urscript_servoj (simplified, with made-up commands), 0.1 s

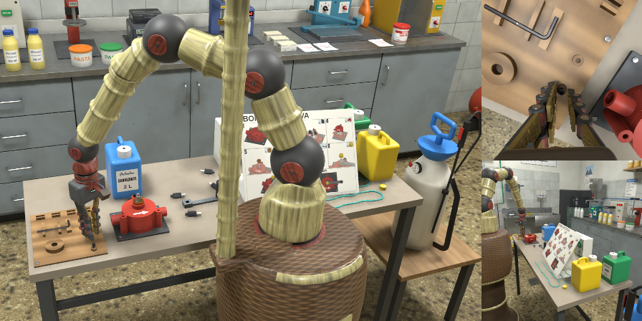R joints -53 28 39 82 0 31 22, 379 470 33, 0 0 -100, 53 -85 0, 15. Torso joints 295. Base. Camera -930 528 1012, 81 -32 -50, -33 -94 6
servoj([-0.9332, 0.4941, 0.6722, 1.4308, -0.0023, 0.5341, 0.3772])
rq_move(226)
set_torso([0.295])
set_base([0.000, 0.000, 0.0000])

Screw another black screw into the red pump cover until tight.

servoj([-0.9332, 0.4963, 0.6716, 1.4293, -0.0024, 0.5368, 0.3773])
rq_move(255)
set_base([0.000, 0.000, 0.0001])
